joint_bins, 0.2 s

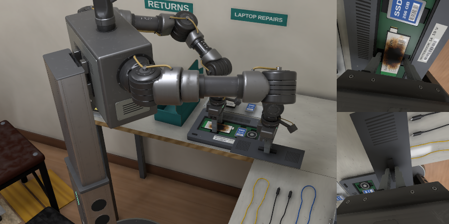R joints 92 36 -123 96 -58 -1 20, 515 -305 111, 0 0 -100, -77 -64 0, 13. L joints 79 -6 -120 74 -59 -3 -58, 483 1 29, 0 0 -100, -77 -64 0, 61. Torso joints 888. Camera -326 -1263 1219, 33 73 -60, 89 -45 -5

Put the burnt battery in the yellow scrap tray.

128 128 128 128 128 128 128 0 126 127 127 124 130 128 126 142 128
